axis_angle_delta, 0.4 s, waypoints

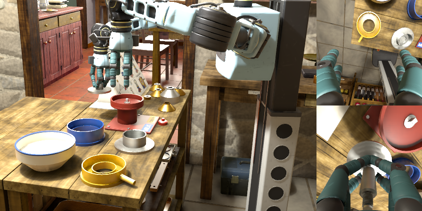R 586 -214 161, 5 3 -100, -54 84 0, 0, tips 20 -2 128, 19 5 129, -19 11 130, -19 -12 131. L 447 273 328, 0 0 -100, 0 -100 0, 112, tips 19 66 131, 19 -66 131, -19 -66 131, -19 66 131. Base. Camera 342 1397 631, 0 -94 -33, -100 0 2

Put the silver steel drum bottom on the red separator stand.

right position: -8.7 2.5 0.8; rotation: 0.41 0.90 0.11 0.4; thumb: -0.1 0.7 -0.4; index: 0.0 -1.7 -1.0; middle: 0.0 -2.0 -1.0; ring: 0.0 2.3 -1.2
left position: 0.0 0.0 0.0; rotation: 0.41 -0.91 -0.09 0.1
